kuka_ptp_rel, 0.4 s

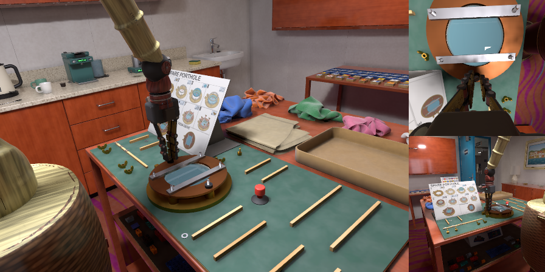R joints -17 6 48 97 0 28 106, 480 139 87, 0 0 -100, -100 -1 0, 14. Torso joints 258. Base. Camera 109 -586 487, 53 75 -40, 79 -61 -8

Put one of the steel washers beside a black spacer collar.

PTP_REL {A1 0.00, A2 -0.34, A3 1.33, A4 -1.19, A5 -0.09, A6 0.40, A7 0.08}
GRIP(12.4)
